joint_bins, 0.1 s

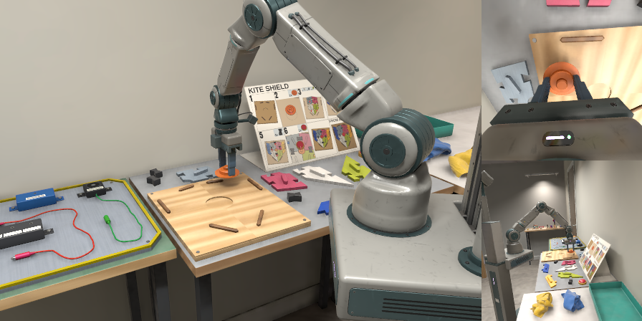R joints 28 47 -20 96 22 41 83, 465 -371 70, 0 -2 -100, -62 78 -1, 46. Torso joints 597. Base. Camera 238 807 569, 14 -92 -37, -99 -15 -1

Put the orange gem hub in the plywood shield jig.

119 123 128 139 130 123 134 84 128 128 128 128
